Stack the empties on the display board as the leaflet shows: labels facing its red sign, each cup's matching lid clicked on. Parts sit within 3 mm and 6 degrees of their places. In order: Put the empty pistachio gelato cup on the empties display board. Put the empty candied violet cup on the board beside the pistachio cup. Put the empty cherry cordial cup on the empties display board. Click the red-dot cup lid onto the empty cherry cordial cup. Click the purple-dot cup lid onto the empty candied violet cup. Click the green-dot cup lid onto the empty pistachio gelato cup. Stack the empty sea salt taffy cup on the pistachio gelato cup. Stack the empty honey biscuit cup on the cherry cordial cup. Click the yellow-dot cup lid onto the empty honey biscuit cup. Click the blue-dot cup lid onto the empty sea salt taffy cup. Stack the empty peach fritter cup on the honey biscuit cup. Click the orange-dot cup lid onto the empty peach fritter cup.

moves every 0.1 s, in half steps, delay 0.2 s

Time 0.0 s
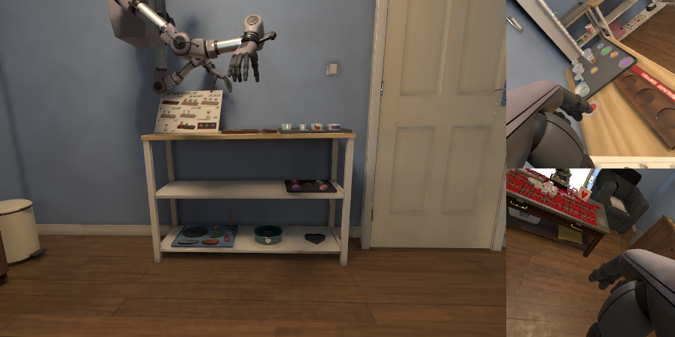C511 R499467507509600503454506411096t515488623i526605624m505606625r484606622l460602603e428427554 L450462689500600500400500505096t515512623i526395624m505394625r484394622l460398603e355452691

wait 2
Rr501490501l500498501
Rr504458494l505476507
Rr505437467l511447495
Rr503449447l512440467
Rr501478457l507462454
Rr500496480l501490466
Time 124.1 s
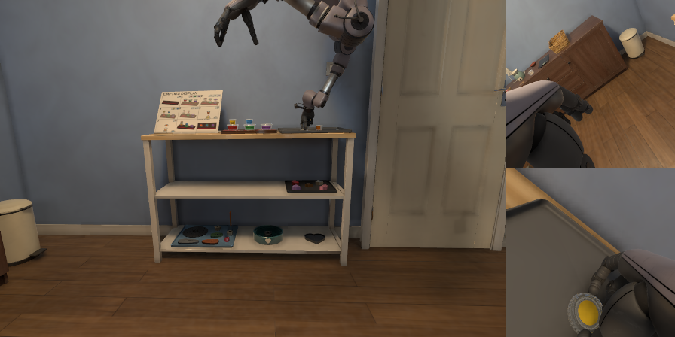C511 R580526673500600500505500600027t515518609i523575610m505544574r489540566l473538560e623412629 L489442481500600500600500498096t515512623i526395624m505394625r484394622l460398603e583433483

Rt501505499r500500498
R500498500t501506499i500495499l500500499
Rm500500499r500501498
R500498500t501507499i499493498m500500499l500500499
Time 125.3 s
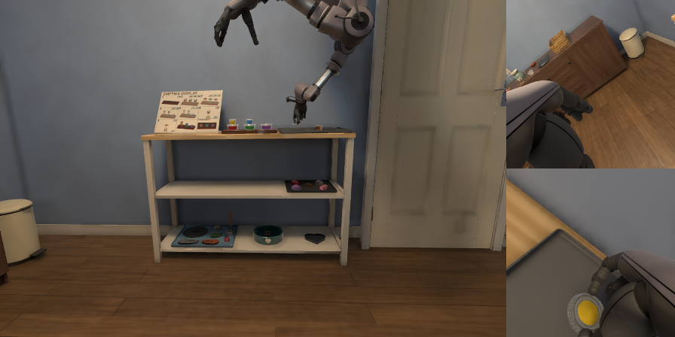C511 R565515670500600500506500600025t515519609i523574610m505544569r489541561l473539556e622412629 L489442481500600500600500498096t515512623i526395624m505394625r484394622l460398603e583433483

R394480484
R393480482t502514496i499487495m500500499r500501499l500500499
R396478485t503515496i499486495
R394478484
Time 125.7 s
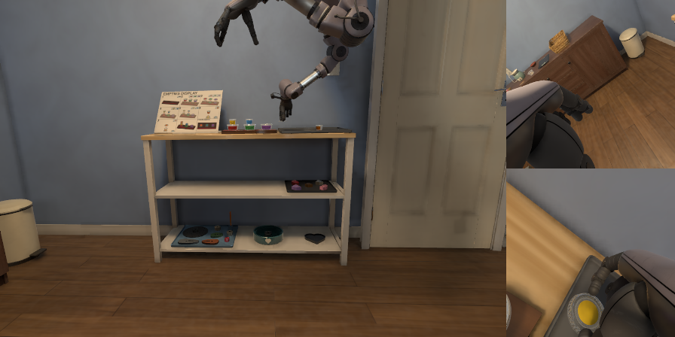C511 R543511667500600500506500600024t515519609i523574610m505544568r489541561l473539555e611422626 L489442481500600500600500498096t515512623i526395624m505394625r484394622l460398603e583433483

R397480484t503517495i499485494m500500499r500500499
R394478484
R391478484t503518494i499483493m500500499r500500499l500501499
R396480485
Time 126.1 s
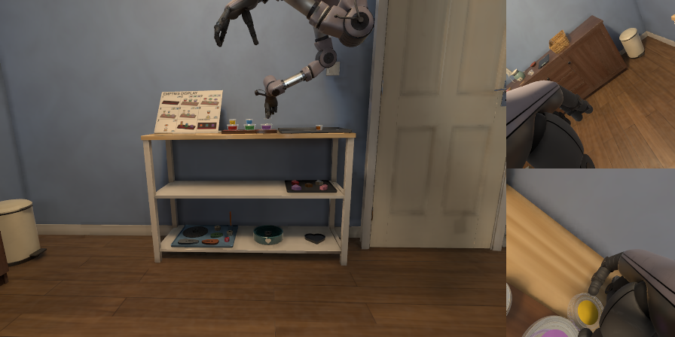C511 R520506663500600500505500600024t515520609i523574610m505544567r488542560l473539554e595430622 L489442481500600500600500498096t515512623i526395624m505394625r484394622l460398603e583433483

R395478482
R394478484t503520494i499481492m500500499r500500499l500500499
R395480482
R397484484t503521493i498480491m500501499
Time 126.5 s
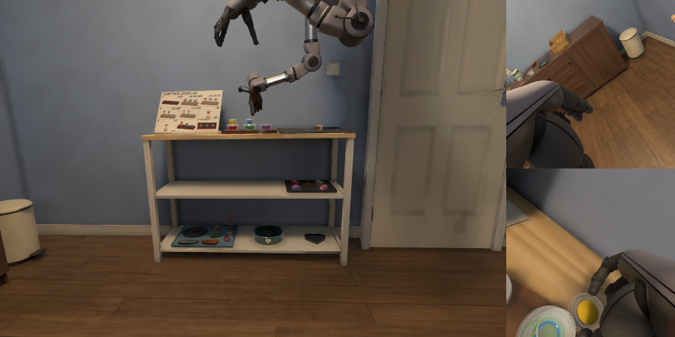C511 R497501660500600500505500600024t515520609i523574610m505544566r488542559l472540553e574434617 L489442481500600500600500498096t515512623i526395624m505394625r484394622l460398603e583433483

R406492486
R431508490t504522492i499479490m500500499r500501499
R460516494
R484510497t504524491i498478489m500500499l500501499
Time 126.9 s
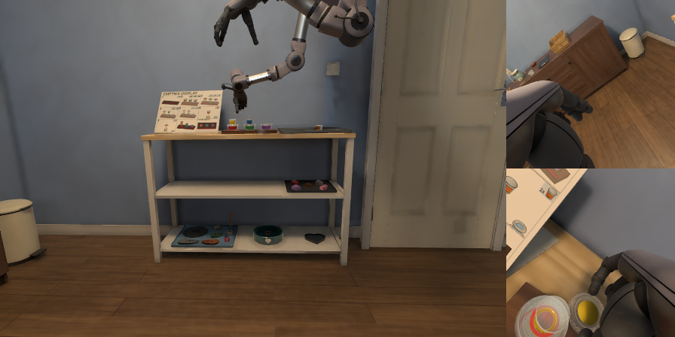C511 R475498656500600500506500600025t514520609i523574610m505545565r488542558l472539552e553434614 L489441481500600500600500498096t515512623i526395624m505394625r484394622l460398603e583433483

hold
hold
hold
R503514500499500507500
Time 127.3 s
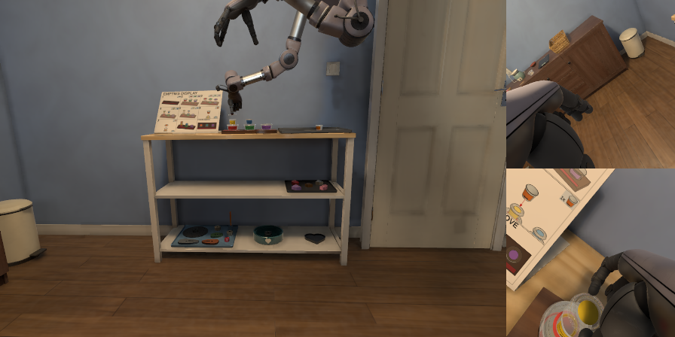C511 R470500655500600500506500600025t514520609i523574610m505545564r488543557l472540551e546432613 L489442481500600500600500498096t515512623i526395624m505394625r484394622l460398603e583433483

R503526500497500513500t504525491i498477489m500500499r500500499
R506526500
R501518501
R499510499
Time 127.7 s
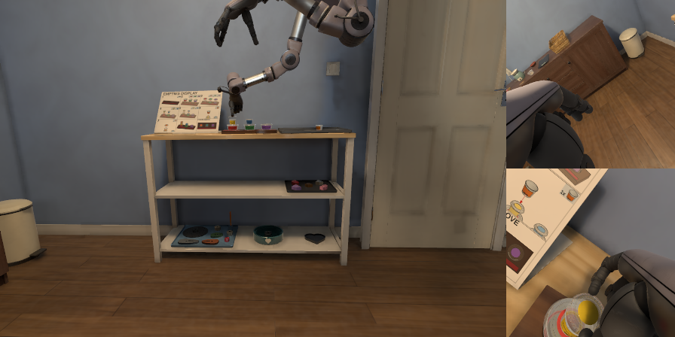C511 R470504655495600498505502600025t514520609i523574610m505545563r488543556l472540551e548433613 L489442481500600500600500498096t515512623i526395624m505394625r484394622l460398603e583433483

R500504500
R500500500
hold
hold
hold
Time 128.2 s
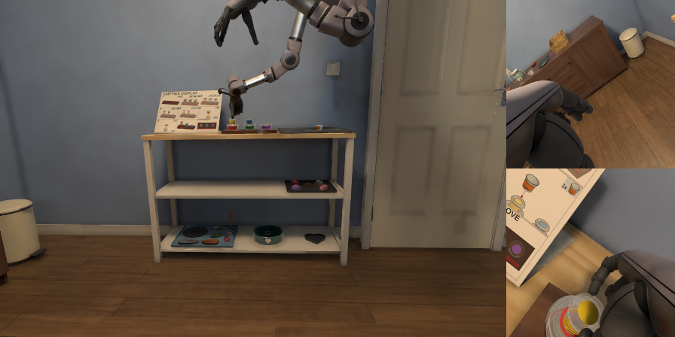C511 R470506655494600498505502600024t514520609i523574610m505545563r488543556l472540551e548433613 L489442481500600500600500498096t515512623i526395624m505394625r484394622l460398603e583433483

R499500501501500501500
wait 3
R501502499t505525490
R501506499
R500508500
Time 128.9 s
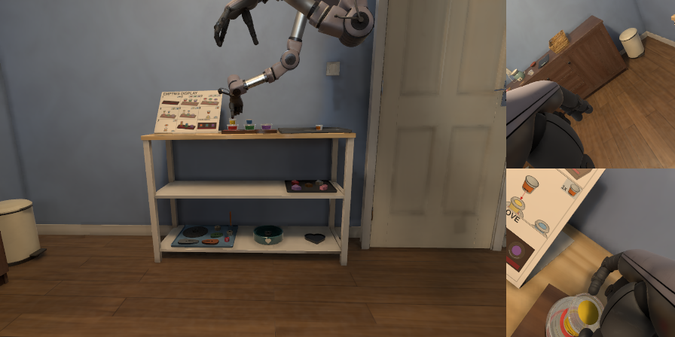C511 R470506656494600499505501600024t514520609i523574610m505545563r488543556l472540551e548433613 L489442481500600500600500498096t515512623i526395624m505394625r484394622l460398603e583433483

R500506500
R500504500
hold
hold
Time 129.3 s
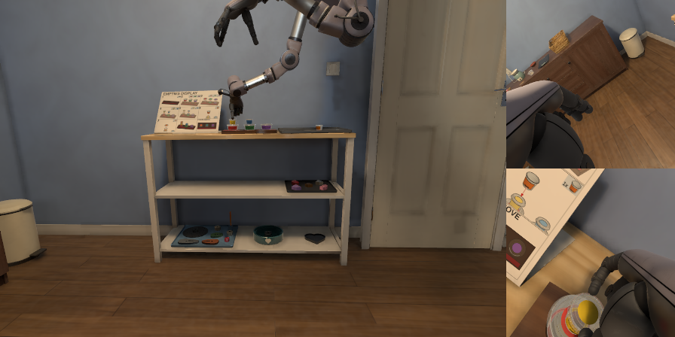C511 R470507655494600499505501600024t515520609i523574610m505545563r488543556l472540551e548433613 L489442481500600500600500498096t515512623i526395624m505394625r484394622l460398603e583433483

hold
R504508498
R505514497
R510520495500500500500
R512524495
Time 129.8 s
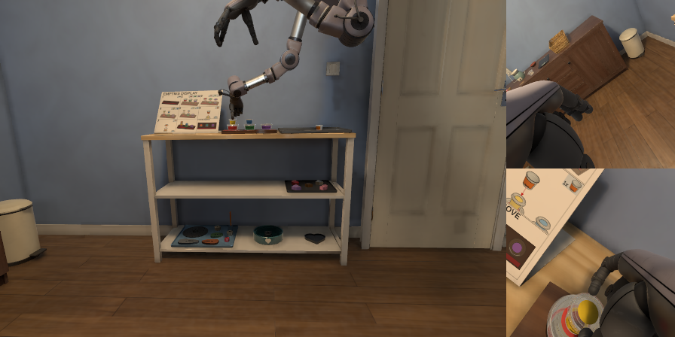C511 R470507655493600499505501600024t515520609i523574610m505545563r488543556l472540551e548433613 L489442481500600500600500498096t515512623i526395624m505394625r484394622l460398603e583432483

Rt503525492
hold
R507512495
R503504497
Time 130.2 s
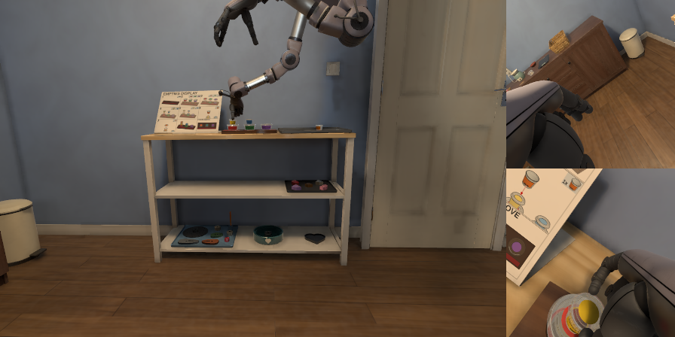C511 R471508656493600500505500600025t514520608i523574610m505545563r488543556l472540551e548433613 L489442481500600500600500498096t515512623i526395624m505394625r484394622l460398603e583432483

R500500497
R499498499499502499500
R499498499
hold
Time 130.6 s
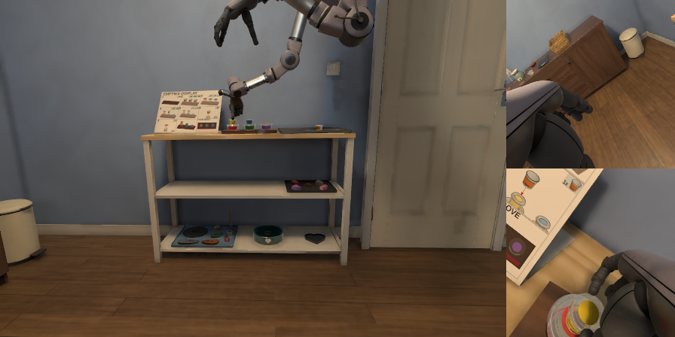C511 R470507655493600499505501600025t514520609i523574610m505545563r488543556l472540551e548433613 L489442481500600500600500498096t515512623i526395624m505394625r484394622l460398603e583433483

hold
Rt502513496i499487495
R500498500t500500499i500499500
Rt500499500i500501500
Rt500499500
Rt500499500i500502500
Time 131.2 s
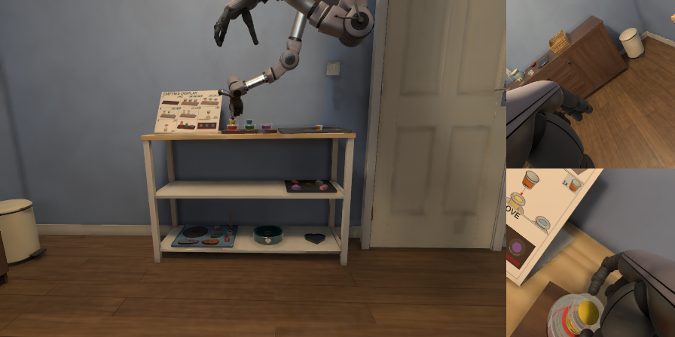C511 R470507655494600499506501600025t513520609i523574610m505545563r488543556l472540551e548433613 L489441481500600500600500498096t515512623i526395624m505394625r484394622l460398603e583433483

Rt500498500i500502500
Rt500495503i500505503m500500501
Rt501492506i501507506m500499505r500498505l500498504
Rm500500506r500499505l501498505
Rm500500506r500499505l501498506
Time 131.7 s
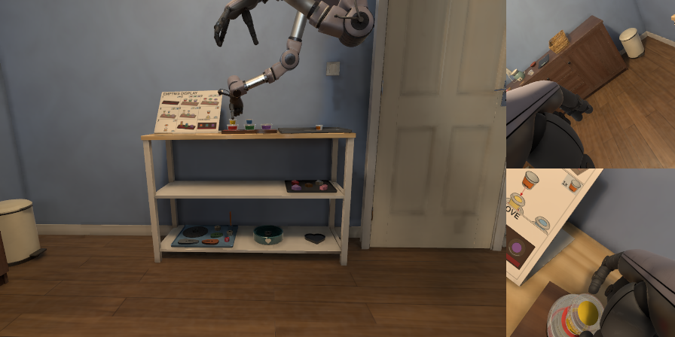C511 R470507655494600499506501600029t513517610i524577611m505545563r488543556l472540551e548433613 L489442481500600500600500498096t515512623i526395624m505394625r484394622l460398603e583433483

Rt501499501i500500501m500500506r500499505l500499504
Rm500499505r500499505
R500494500l500500502
R500486500l500500501
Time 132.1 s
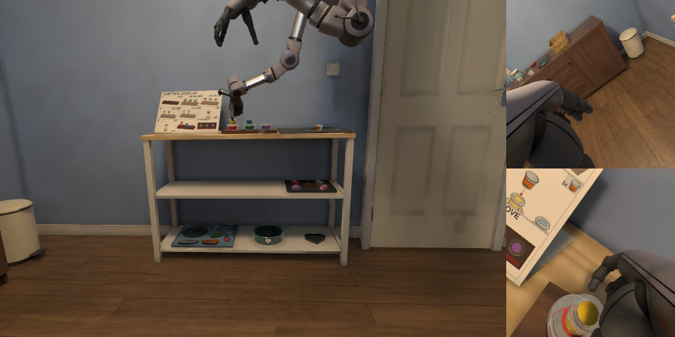C511 R470507655494600499506501600038t514510615i524583616m505544571r489541562l473538558e548433613 L489442481500600500600500498096t515512623i526395624m505394625r484394622l460398603e583433483

R514476499500502500500
R537470495500508500500
R566476492501514499500
R590492489501518499500
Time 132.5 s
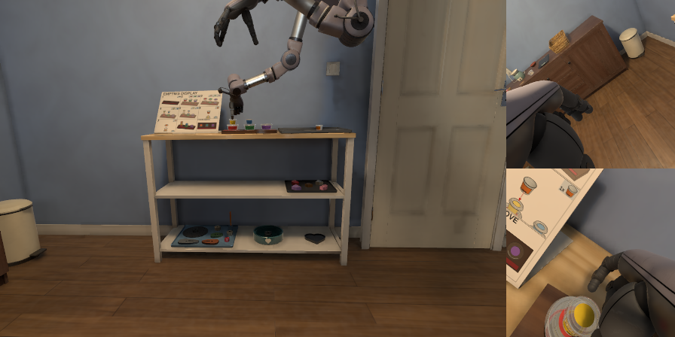C511 R471504655493600499507501600037t515510615i524582616m505543574r489540566l473538559e550433613 L489441481500600500600500498096t515512623i526395624m505394625r484394622l460398603e583433483

R607506488500520497500
R610512488499522499500
R611512489499522499500
R610512488500522497500
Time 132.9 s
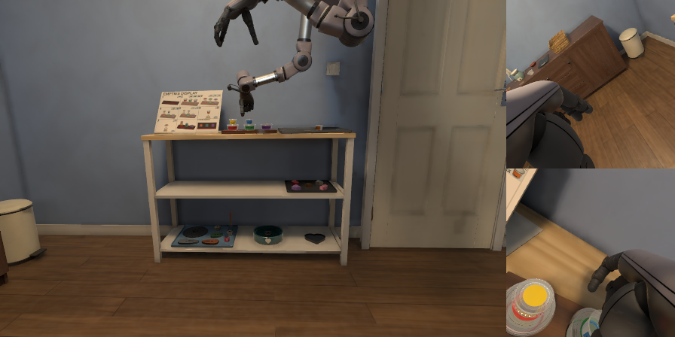C511 R489501653494600500519501598038t515510615i524582616m505543574r489540566l473538559e565435611 L489442481500600500600500498096t515512623i526395624m505394625r484394622l460398603e583433482

R608512486500522497500
R611512486500522497500
R607512488500520497500
R606512489499520499500
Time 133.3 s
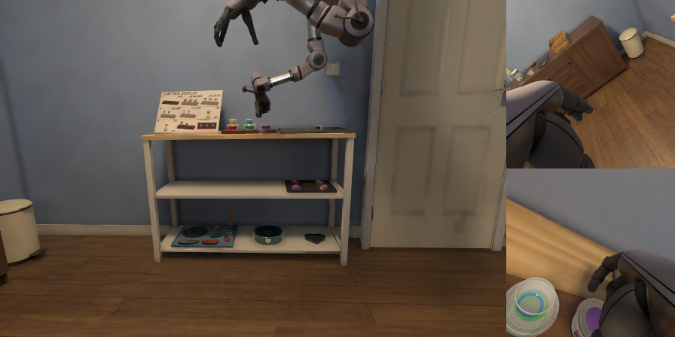C511 R513504650495600501535501594038t515510615i524582616m505543574r489540566l473538559e584434609 L489442481500600500600500498096t515512623i526395624m505394625r484394622l460398603e583432482

R610512488499522499500
R613512488500522497500
R607512488500520497500
R607512488499522499500
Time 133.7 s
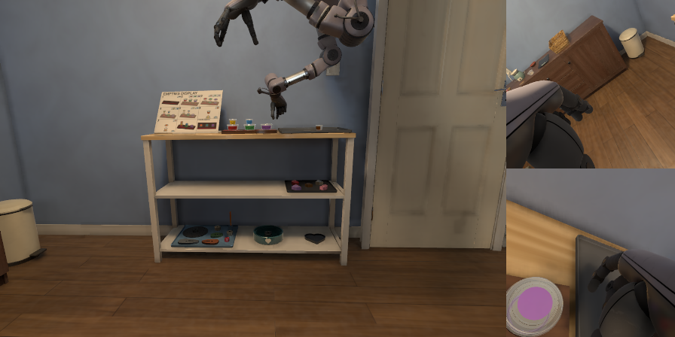C511 R537506648496600501549501587038t515510615i524582616m505543574r489540566l473538559e601429608 L489442481500600500600500498096t515512623i526395624m505394625r484394622l460398603e583433482

R608512489499522499500
R607510488499520499500
R608510486500520497500
R610512488500522497500
